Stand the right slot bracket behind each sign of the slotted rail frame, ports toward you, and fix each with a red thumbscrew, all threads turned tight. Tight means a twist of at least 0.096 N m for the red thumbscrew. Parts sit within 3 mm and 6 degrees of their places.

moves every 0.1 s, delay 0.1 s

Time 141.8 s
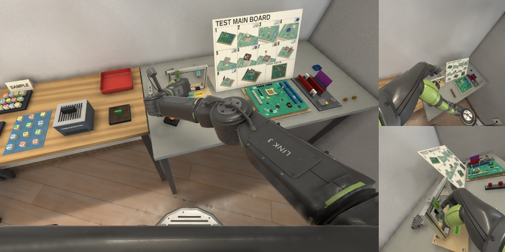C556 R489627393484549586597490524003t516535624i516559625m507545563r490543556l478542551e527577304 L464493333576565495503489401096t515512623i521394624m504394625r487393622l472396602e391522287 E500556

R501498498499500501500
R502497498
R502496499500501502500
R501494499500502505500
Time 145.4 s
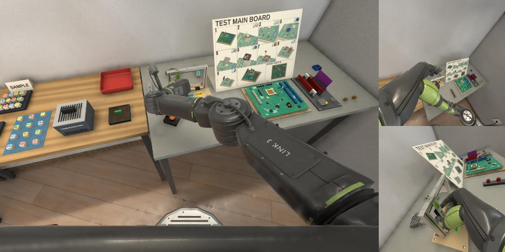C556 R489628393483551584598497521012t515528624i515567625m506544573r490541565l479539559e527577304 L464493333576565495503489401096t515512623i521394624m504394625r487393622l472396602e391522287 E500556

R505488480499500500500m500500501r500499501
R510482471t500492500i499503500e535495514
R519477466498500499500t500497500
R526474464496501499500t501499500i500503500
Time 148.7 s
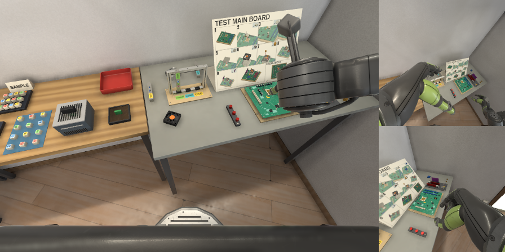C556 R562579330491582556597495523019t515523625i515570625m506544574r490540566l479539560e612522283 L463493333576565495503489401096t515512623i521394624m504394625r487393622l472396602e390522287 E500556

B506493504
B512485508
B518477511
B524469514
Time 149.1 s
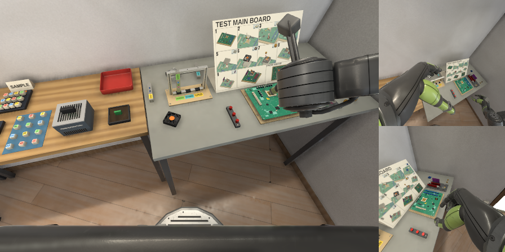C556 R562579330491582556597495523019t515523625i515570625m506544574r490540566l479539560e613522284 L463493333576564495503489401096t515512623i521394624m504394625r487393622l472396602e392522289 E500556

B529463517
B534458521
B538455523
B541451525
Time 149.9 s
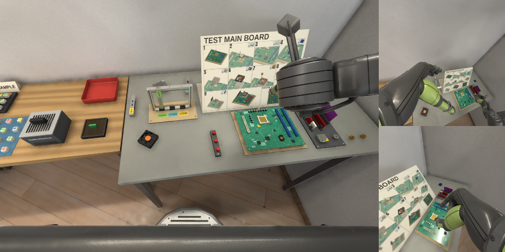C556 R562579330491582556597495523019t515523625i515570625m506544574r490540566l479539560e612522283 L463493333576565495503489401096t515512623i521394624m504394625r487393622l472396602e390522288 E500556

B542448525
B540451524
B537455523
R498498498500500500500 B533460520
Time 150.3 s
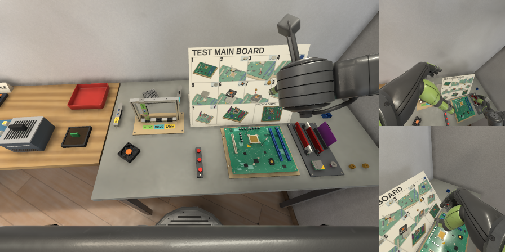C556 R562580330490582556597496523019t515523625i515570625m506544574r490540566l479539560e611522282 L463493333576565495504488401096t515512623i521394624m504394625r487393622l472396602e390522287 E500556

B528466517
B523472514
B517478511
B511486507
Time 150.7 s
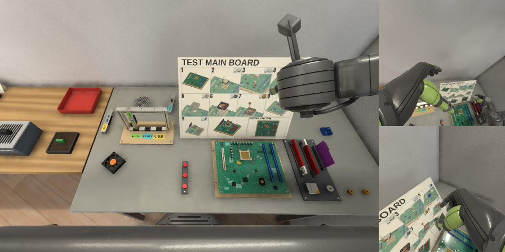C556 R561580330490583556597496523019t515523625i515570625m506544574r490540566l479539560e611521282 L463493332576565495504488401096t515512623i521394624m504394625r487393622l472396602e389522286 E500556

R498498497 B505494503
hold
hold
hold
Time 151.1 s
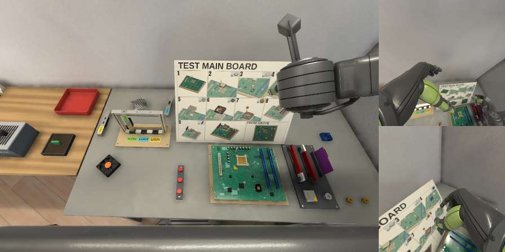C556 R561579329490582556597496523019t515523625i515570625m506544574r490540566l479539560e611521282 L463493332576565495503489401096t515512623i521394624m504394625r487393622l472396602e389522287 E500556

hold
hold
L502499500
Li499500500m500513500r500505501
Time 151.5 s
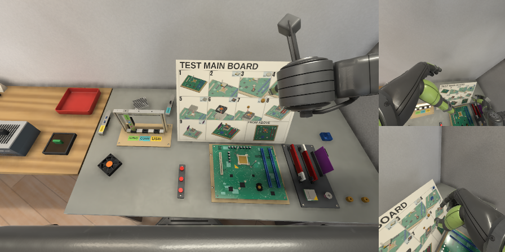C556 R562579330491583556597496523019t515523625i515570625m506544574r490540566l479539560e612522283 L463493333576565495503489401096t515512623i521394624m504394625r487393622l472396602e390522287 E500556

Li496500500m500539491r500528499l501515506
Li495500500m501556468r501560478l505546502
Li495500500m502547454r502559452l507563478
Lm502523460r504535447l506548454
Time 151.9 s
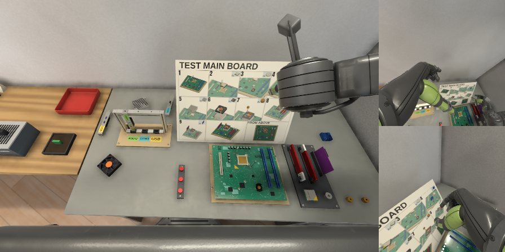C556 R562579330490583556597496523019t515523625i515570625m506544574r490540566l479539560e612522283 L463493333576565495503489401083t515512623i518394624m504433615r486425619l473414609e390522287 E500556

Ll504520457
Lm501501492r500500488l500501478
Lr500500497l501500496
Ll501500498
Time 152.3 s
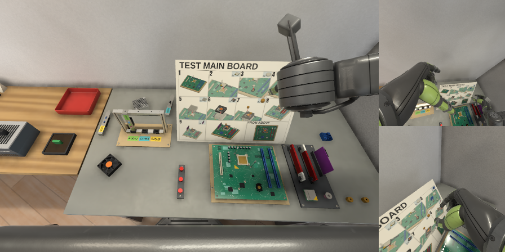C556 R562579330490583556597496523019t515523625i515570625m506544574r490540566l479539560e612522282 L463493333576565495504489401072t515512623i515395624m506456575r490460567l478462562e390522287 E500556

Ll501500498
Ll500500499
Ll500499499
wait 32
L501504500501502501500t500496501i500507501
L501510503502504502500t500488502i500517502
L502520508504507503500t500489501i500516501
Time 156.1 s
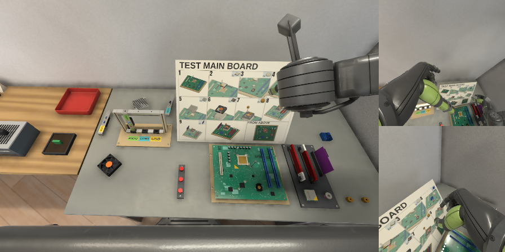C556 R562579330490582556597496523019t515523625i515570625m506544574r490540566l479539560e612522283 L464494333575566494502490401067t515510624i515399625m507456574r490460566l479461560e390523288 E500556

L502529512506510504500t500487500i500513500
R500499499 L503538515508512505500t500490500i500511500
L504542516509514506500t500489500i500513500
L505545516509515507500t500488500i500512500
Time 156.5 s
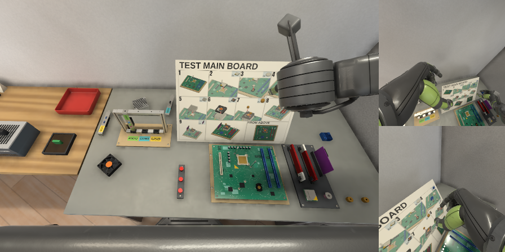C556 R562579330490583556597496523019t515523625i515570625m506544574r490540566l479539560e612522283 L464506338571570490489497401045t515496624i515416625m507456574r490460566l479461560e388531289 E500556

L505545516509516507500t500489500i500507500
L505545515510515507500t500490500i500505500e498523502
L505544514510515507500t500491500i500503500
L505544513509515507500t500495499i501509499r500499499l500500499
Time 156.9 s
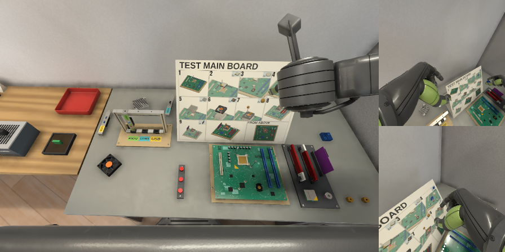C556 R562579330490583556597496523019t515523625i515570625m506544574r490540566l479539560e612521282 L466526345561578486467509406026t515483625i515427625m507457574r490460566l479461560e387542291 E500556

L505544514509515506500t500497500i500501500r500499500
L505545513509515507500t500492498i501509498m500500499r500500499
L505546512510515507500t501482495i502516495m500500497r500500497l501500497
L504547512510515507500t500501500i500497500m499500500r500500501l500500501
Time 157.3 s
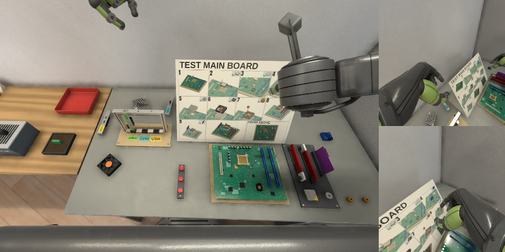C556 R562579330490582556597496523019t515523625i515570625m506544574r490540566l479539560e612521282 L468548352548587484443517420013t515474624i516435624m507457573r490460565l479461559e389553293 E500556

L503547512509515507500t500506502i499491502l500500501e508518506
L503547511509516507500t499510503m500500502r500500502e509517506
L503548511510516507500m500500501e510518506
L503549511510515507500
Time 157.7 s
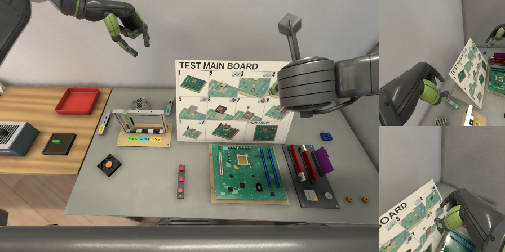C556 R562579330490582556597496523019t515523625i515570625m506544574r490540566l479539560e612521282 L469566357537592486426520435017t515475624i516431625m506457574r490460566l478461560e392560295 E500556

L503549511509515507500
L503549511509515507500
L503549511510515507500
L504548510510515507500
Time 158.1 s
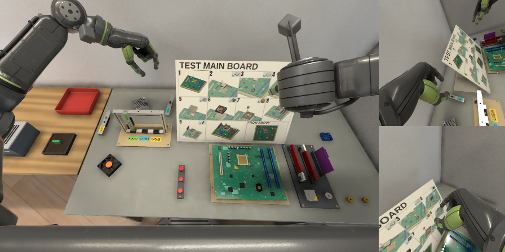C556 R562579330490583556597496523019t515523625i515570625m506544574r490540566l479539560e612521282 L470588363525596492412520456018t515477625i515430625m506457574r490460566l478461560e397568298 E500556

L504546509509515507500
L505543508509516507500
L506540508510516507500e519509509
L508536507510515507500e518507508
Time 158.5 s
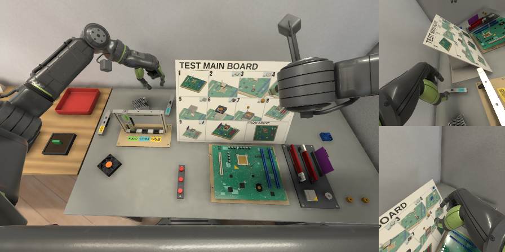C556 R562579330490583556597496523019t515523625i515570625m506544574r490540566l479539560e612521282 L471608367515599501403515480018t515477625i515430625m506457574r490460566l478461560e405575300 E500556

L508532505509514506500e518507508
L508526503508514506500
L508521502508513505500
L508515501507510505500
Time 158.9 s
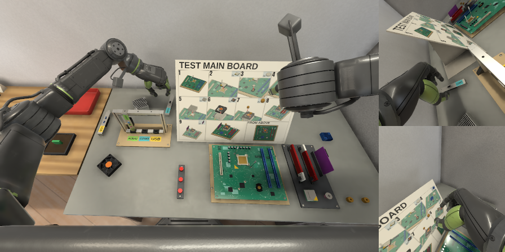C556 R562579330490582556597496523019t515523625i515570625m506544574r490540566l479539560e612521282 L475624371507599513400506506018t515477625i515430625m506457574r490460566l478461560e414579304 E500556

L506511500505508504500
L504506500504506502500
L502504499503504501500
L502502499
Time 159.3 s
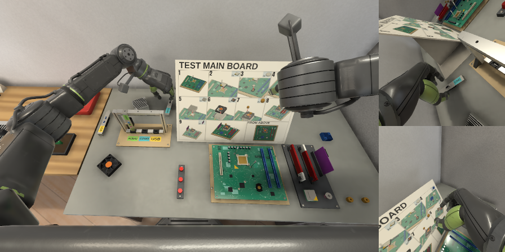C556 R562579330490582556597496523019t515523625i515570625m506544574r490540566l479539560e612521282 L477628372504598519401501517018t515477625i515430625m506457574r490460566l478461560e416579305 E500556

hold
L500499499500500501500
hold
L500498499500500500500
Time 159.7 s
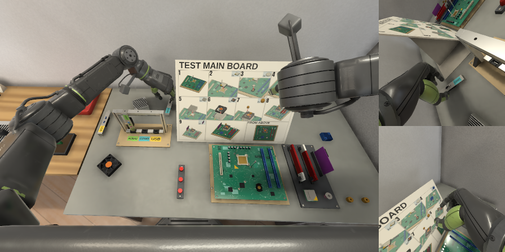C556 R562579330490582556597496523019t515523625i515570625m506544574r490540566l479539560e612521282 L477629372504598520402500518018t515477625i515430625m506457574r490460566l478461560e417580305 E500556

hold
hold
L499499499
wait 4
L499498498
L499498497
